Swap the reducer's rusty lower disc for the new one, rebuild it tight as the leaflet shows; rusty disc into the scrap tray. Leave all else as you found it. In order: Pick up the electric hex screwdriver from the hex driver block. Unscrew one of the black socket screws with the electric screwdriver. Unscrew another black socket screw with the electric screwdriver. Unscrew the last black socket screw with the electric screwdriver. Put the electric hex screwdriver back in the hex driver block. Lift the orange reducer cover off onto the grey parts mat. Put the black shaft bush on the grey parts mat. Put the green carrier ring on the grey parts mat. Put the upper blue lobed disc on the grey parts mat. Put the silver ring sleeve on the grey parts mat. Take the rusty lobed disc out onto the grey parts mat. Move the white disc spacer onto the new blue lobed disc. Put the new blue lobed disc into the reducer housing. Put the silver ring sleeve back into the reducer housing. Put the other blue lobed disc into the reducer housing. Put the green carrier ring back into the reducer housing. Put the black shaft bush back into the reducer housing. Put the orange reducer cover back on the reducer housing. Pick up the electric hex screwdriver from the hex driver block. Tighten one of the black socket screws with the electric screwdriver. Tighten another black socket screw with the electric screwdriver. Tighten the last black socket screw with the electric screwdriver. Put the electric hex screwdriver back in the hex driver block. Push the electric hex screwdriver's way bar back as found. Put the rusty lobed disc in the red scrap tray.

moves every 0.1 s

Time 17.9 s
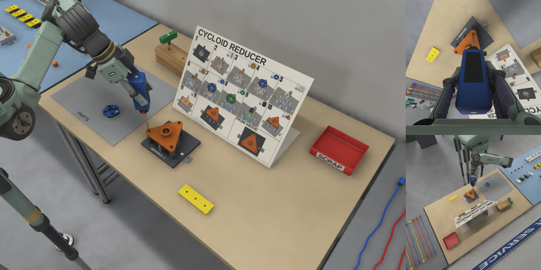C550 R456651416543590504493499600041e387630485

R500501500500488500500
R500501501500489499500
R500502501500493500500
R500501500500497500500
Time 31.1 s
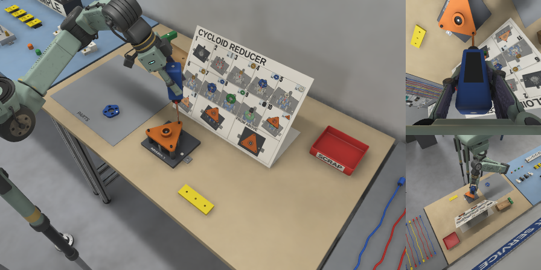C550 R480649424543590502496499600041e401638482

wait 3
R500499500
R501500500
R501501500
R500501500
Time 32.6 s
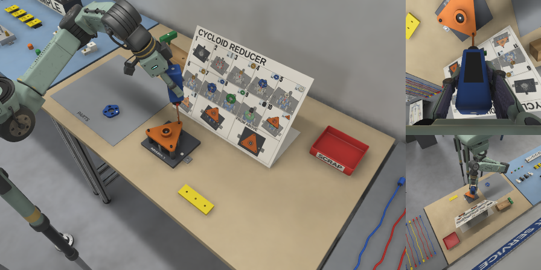C550 R480651424543590510479499598041e401636480

hold
hold
R501504500
R501506500
hold
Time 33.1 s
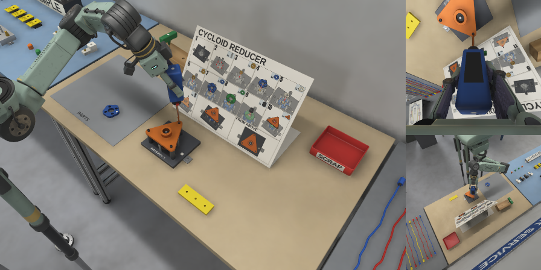C550 R480651424543589510479499598041e401636481

R502507500
hold
hold
hold
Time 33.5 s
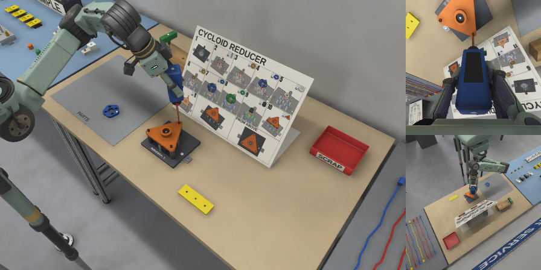C550 R480651424543590510479499598041e402636480

R502507501
hold
R502507501
hold
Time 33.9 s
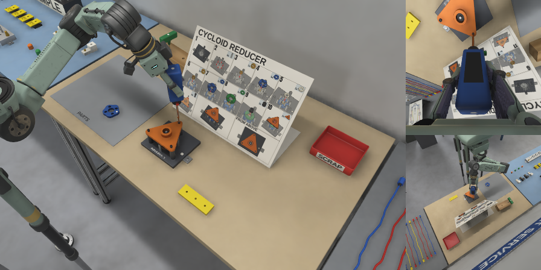C550 R480651424543590510479499598041e402636480

hold
R502507500
hold
R502507501
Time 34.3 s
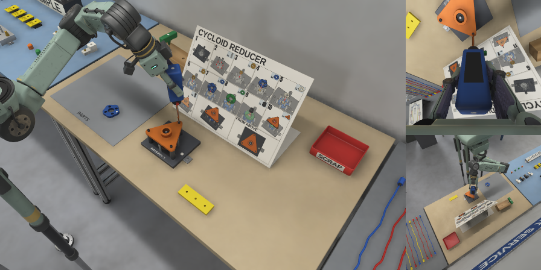C550 R480651424543590510479499598041e402636480

R502507501
hold
hold
R502507500
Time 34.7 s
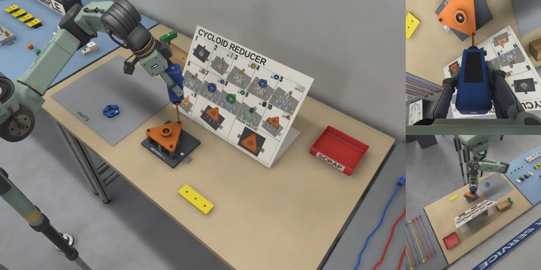C550 R480651424543590510479499598041e402636480

hold
hold
hold
R501507501
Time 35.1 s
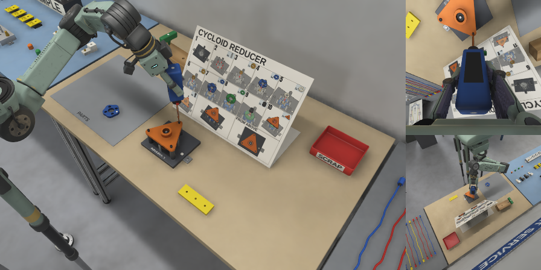C550 R480651424543589510479499598041e402636480

hold
hold
R502507500
hold
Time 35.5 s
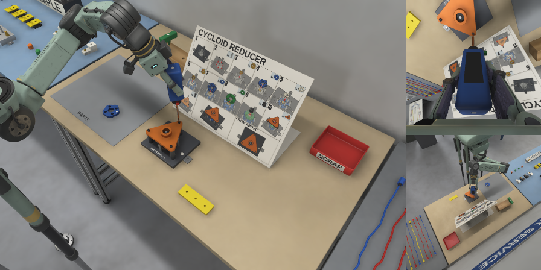C550 R480651424544589510479499598041e401636480

hold
hold
hold
hold
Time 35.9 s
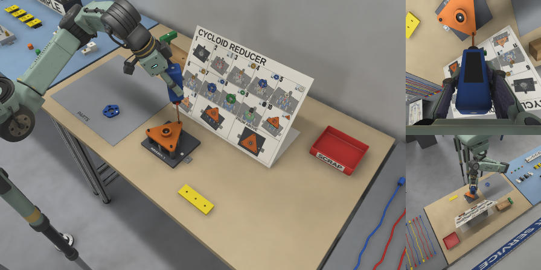C550 R480651424543589510479499598041e402636480

hold
R501503500
R500500500
R500499500e497496500
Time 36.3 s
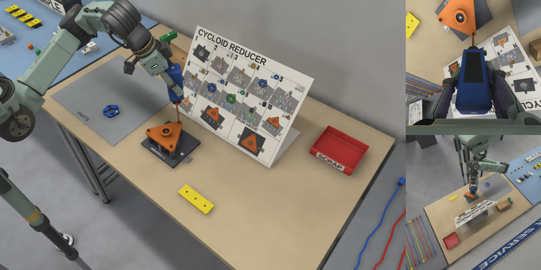C550 R480651424543590510479499598041e402636480

R499498500
R499496500
R500496500
R500496500
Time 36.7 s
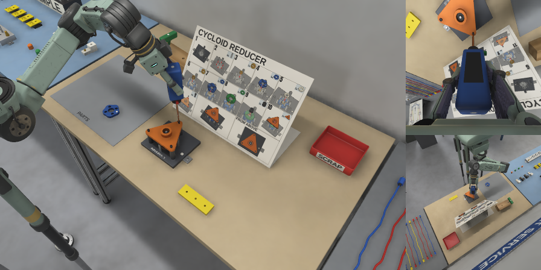C550 R480650424543590510479499598041e401635480

R500496500
R499495500
R499495499
hold
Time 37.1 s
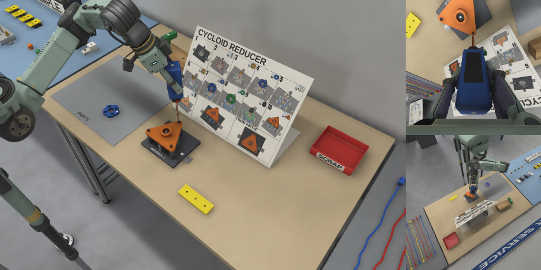C550 R480648424543590510479499598041e401634480

hold
hold
R500496500
R499491502
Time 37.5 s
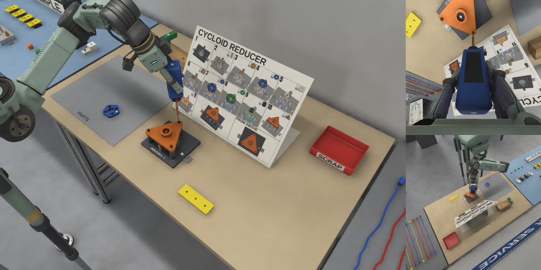C550 R480647424543590510479499598041e401634479

R493486512
R487484525500498500500
R480488539500495500500
R475494547500492500500e466505521
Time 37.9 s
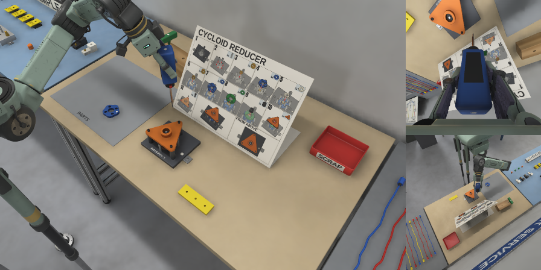C550 R474642436543589512474499597041e395634483

R473498551500489500500e460503520
R473499552500487500500e453494516
R475499554501487501500e454494513
R479499555501487501500e463499510
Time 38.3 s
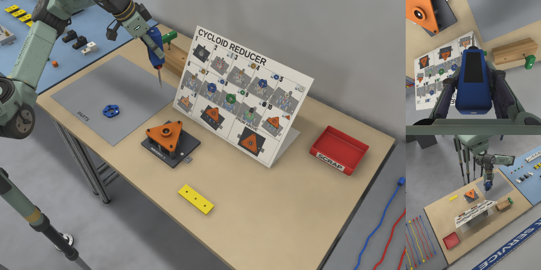C550 R464642456541589519460499592041e377633490

R490499554500487500500e476504507
R500499556500487500500e486503504
R512499555500487500500e498500501
R521500553500487500500e508498498
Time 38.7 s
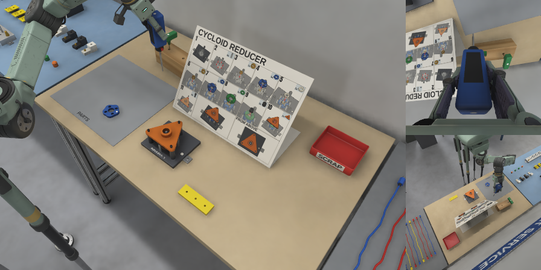C550 R464642482536590526442500581041e370635493

R526500550501487500500e516496495
R528500550501488500500e521496493
R529504549501490499500e522498493
R528510544501492499500e521503495
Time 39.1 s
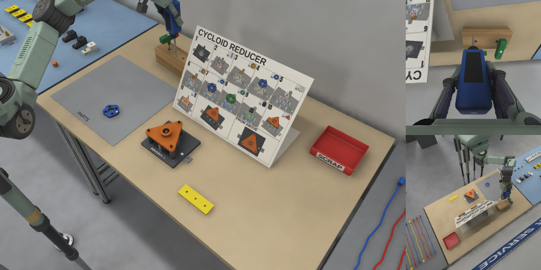C550 R476644503530590531429499571041e378634490

R520515530502495499500e514507499
R511516515e505508502
R504510505
R501504501500500500500
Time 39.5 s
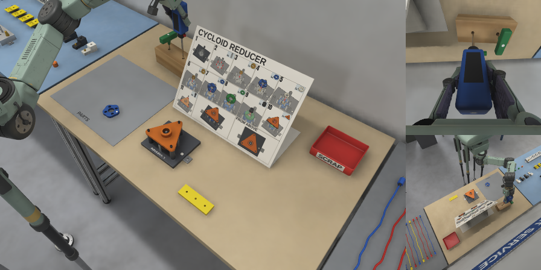C550 R480649509530589533427499569041e381636490

hold
hold
hold
hold
R501498498
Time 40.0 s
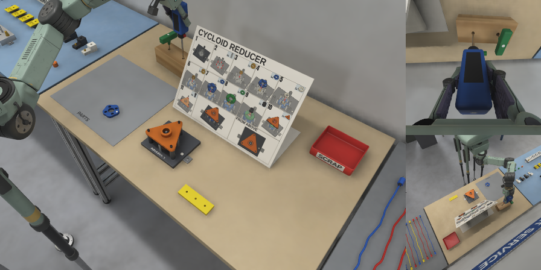C550 R480649509530590533427499569041e382637490

hold
hold
R499499500
hold
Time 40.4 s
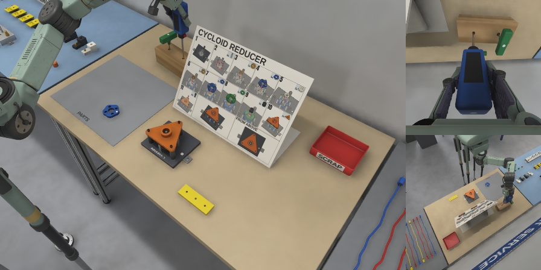C550 R480649509530590533427499569041e382636490

hold
R499500501
R499502502
R499509502
R500517500
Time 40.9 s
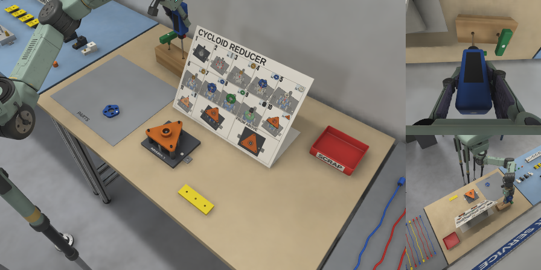C550 R480651509530590533427499569041e381638491

R500528500
R500534500e491519509
R499532500e491517508
R499522500e494511505
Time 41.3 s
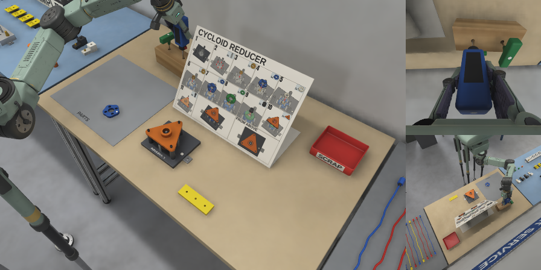C550 R480664509530589533427499569041e379645494

R500510499e497505502
R500504500e499501500
R500500500500500500500
R499500500500500500532
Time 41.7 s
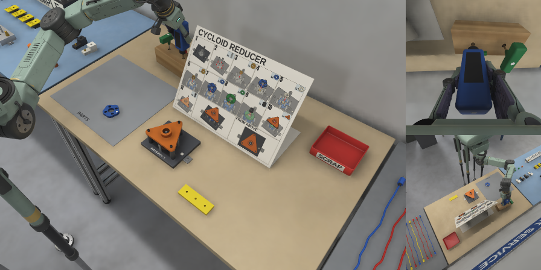C550 R480667509530590533427499569041e378646495

hold
hold
hold
hold
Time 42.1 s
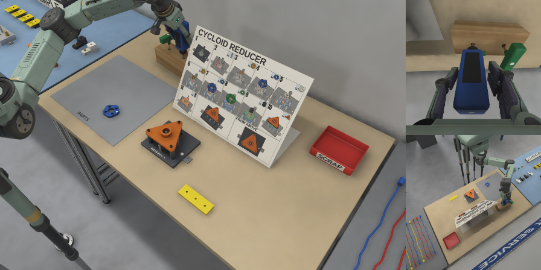C550 R480667509530589533427499569064e378646495

hold
hold
hold
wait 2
R495498494
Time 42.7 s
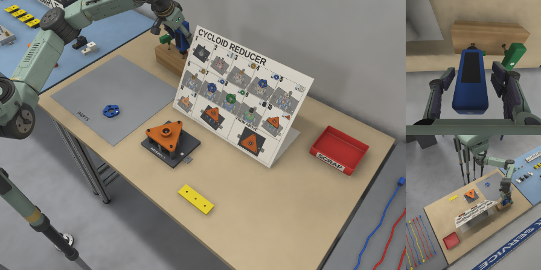C550 R480667509530589533427499569073e378646495

R488494486
R477489475
R468486469e476492503
R459488469e469493504
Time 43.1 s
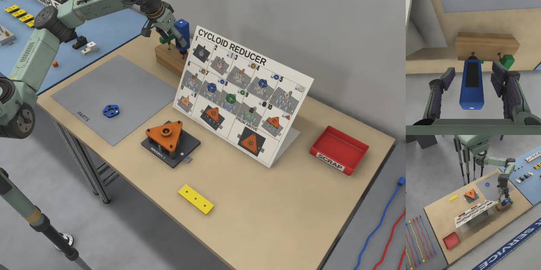C550 R471663500530589533427499569073e371644496

R452492475499500501497e463496504
R448501485496499503500e455492501
R445507494493499506495e453495500
R445512502491499508500e454494497
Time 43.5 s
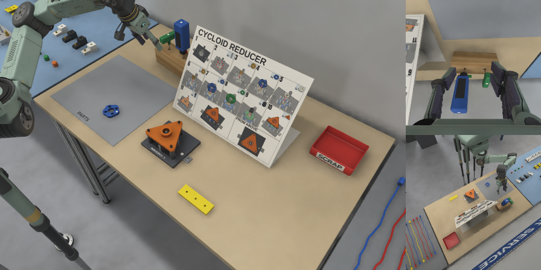C550 R450662493527591530427499568067e353642497

R446515506489499509495e455498496
R446516508488499510500e458501495
R444517508488499511496e457498491
R445516508488498511500e459495488
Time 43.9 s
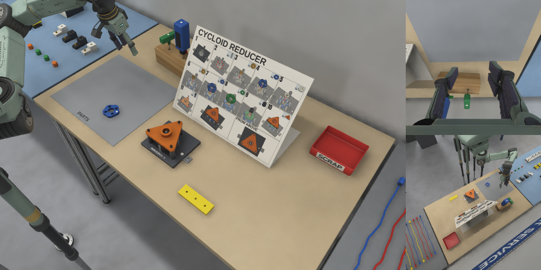C550 R428669496515597516426500567060e335642494

R445516508488498510500e459491484
R447515508490499509500e462497485
R448515508491499508500e465504487
R461511506494500505500e472501487
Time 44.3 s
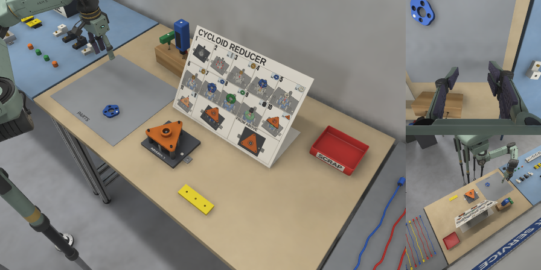C550 R406675499503600503425500566060e318641488

R473508504497500503500e478492486
R486504502e488491490
hold
hold
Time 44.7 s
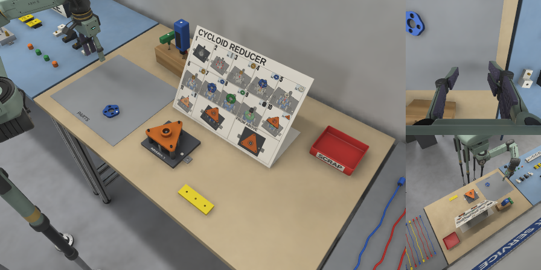C550 R398677500500600500425500566060e312639484

hold
hold
B499498500
B499494500
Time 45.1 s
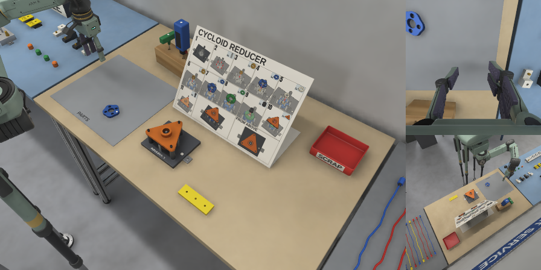C550 R399677500500600500425500566060e312639484

B498490500
B498486500
B497482500
B496478501
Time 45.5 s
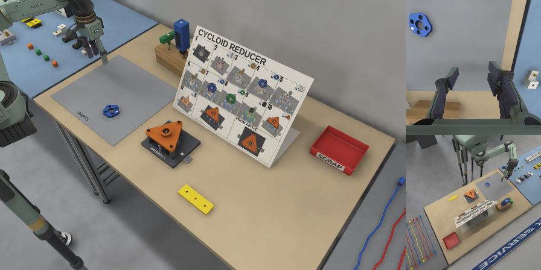C550 R403677495500600500425500566060e316639480

B495475501
B495471501
B495468500
B494465500
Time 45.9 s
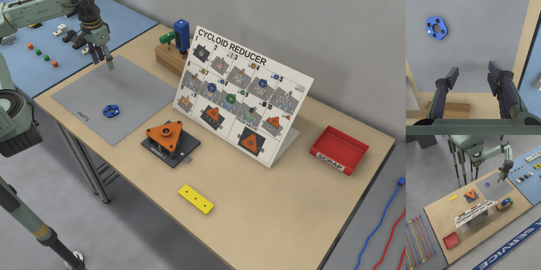C550 R410677485500600500424500565060e323639471

B493462500
B493460501
B493458501
B493457501
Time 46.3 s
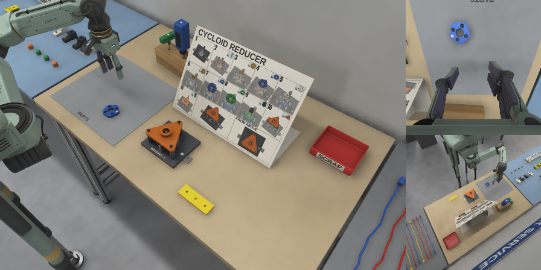C550 R421677472500600500424500565060e334639458

B492456501
B492455501
B492454501
B492454500
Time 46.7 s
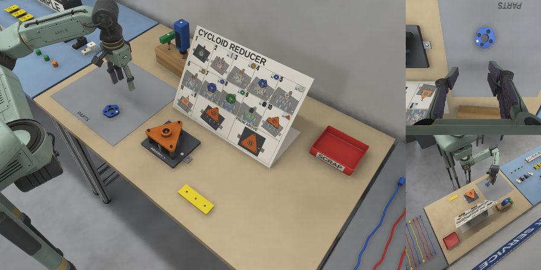C550 R433677457500600500424500565060e345639443

B492454500
B492454501
B492455501
B492456501
